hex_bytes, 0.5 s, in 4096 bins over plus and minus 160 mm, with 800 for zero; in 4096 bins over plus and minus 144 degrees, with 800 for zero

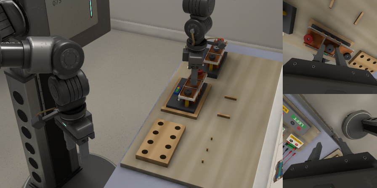R -169 758 767, 0 100 0, -64 0 77, 55. L 182 835 1210, 0 100 0, -13 0 -99, 33. Base. Camera 949, 0 60 80, 100 1 0

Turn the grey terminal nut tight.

8008008008008008007FB8018037FA8017FF660B70800800800
